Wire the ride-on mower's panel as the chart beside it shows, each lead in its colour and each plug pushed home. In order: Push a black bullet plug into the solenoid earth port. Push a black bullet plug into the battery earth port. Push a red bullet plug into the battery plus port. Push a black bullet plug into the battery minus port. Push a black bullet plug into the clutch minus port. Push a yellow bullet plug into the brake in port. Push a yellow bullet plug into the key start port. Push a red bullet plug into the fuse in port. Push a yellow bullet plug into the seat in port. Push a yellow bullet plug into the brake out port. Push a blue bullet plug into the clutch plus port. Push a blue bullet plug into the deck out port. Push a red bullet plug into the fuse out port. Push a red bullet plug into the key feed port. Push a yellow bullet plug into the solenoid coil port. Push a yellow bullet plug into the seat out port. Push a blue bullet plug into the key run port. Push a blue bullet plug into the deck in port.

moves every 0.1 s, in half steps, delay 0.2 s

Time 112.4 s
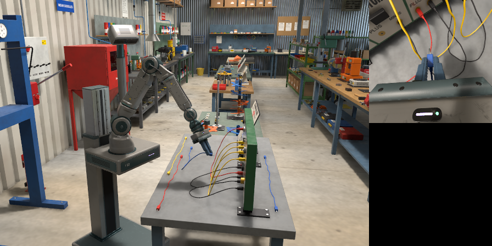C516 R538661647548581467444499417012e457549696

R594560549503450500500
R592554537503458500500
R586542525501468498500
R570524510501482498500
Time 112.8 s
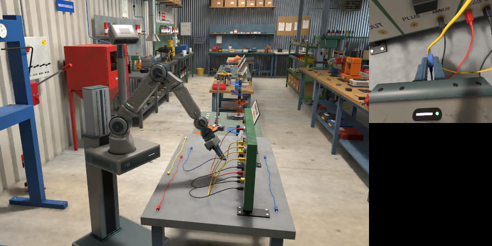C516 R558672658556582486477499403012e469558680

R548510499
R524502495
hold
hold
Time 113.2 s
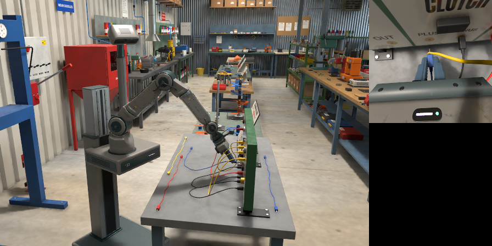C516 R569675659557582491484499401012e474565673

R500500500
R503500500
R510500497500500497500
R516500495499500494500
R518500496499500494500
